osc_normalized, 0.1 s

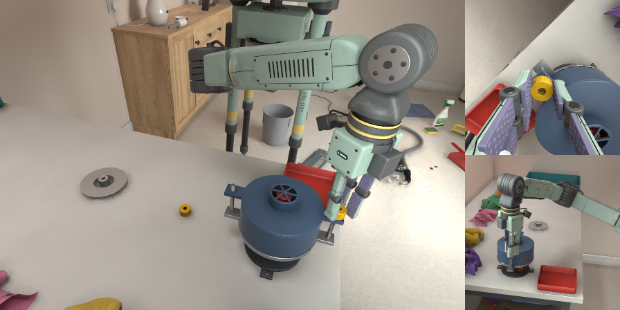R 735 257 151, 0 0 -100, 75 -66 0, 23. Base. Camera 1104 176 489, -77 -23 -59, -32 95 4

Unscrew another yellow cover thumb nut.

[0.000, 0.000, 0.000, 0.001, 0.000, -0.296, 0.44, 0.000, 0.000, 0.000]
